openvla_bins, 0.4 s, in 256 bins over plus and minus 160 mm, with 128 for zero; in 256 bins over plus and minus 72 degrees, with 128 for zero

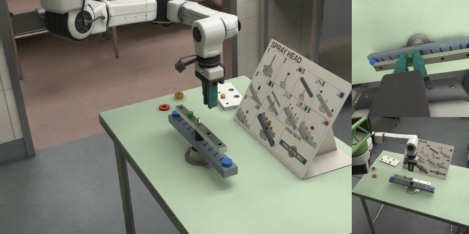R 104 -46 1684, 7 88 48, 41 41 -81, 17. Base. Camera 935, -6 -88 -47

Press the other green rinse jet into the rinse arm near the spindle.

119 147 67 128 128 128 20 128 128 128
